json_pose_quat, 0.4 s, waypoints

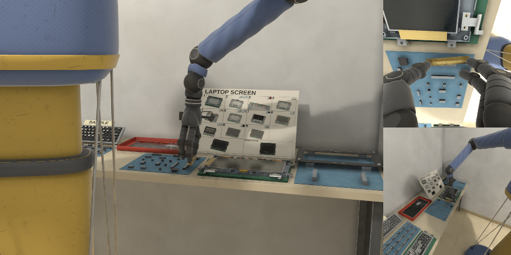R 508 -462 49, 2 5 -100, -91 41 0, 73, tips 0 -49 176, 15 53 178, -15 39 172. Base. Camera -1107 -268 442, 98 -12 -18, -12 -99 0
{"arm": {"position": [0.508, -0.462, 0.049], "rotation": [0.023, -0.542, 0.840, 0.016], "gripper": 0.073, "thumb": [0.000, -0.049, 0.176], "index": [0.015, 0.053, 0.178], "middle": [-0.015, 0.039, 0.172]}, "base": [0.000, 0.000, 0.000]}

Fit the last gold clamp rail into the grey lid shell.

{"arm": {"position": [0.580, -0.321, 0.056], "rotation": [0.184, -0.508, 0.829, 0.145], "gripper": 0.058, "thumb": [0.000, -0.044, 0.177], "index": [0.015, 0.047, 0.178], "middle": [-0.015, 0.038, 0.172]}}
